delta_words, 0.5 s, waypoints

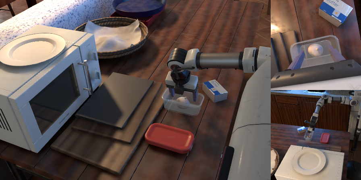R 148 716 878, 16 94 30, 91 -2 -42, 80. Camera 1561, -4 61 79, 100 6 0

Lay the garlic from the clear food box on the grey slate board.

R down 34 ccw 1
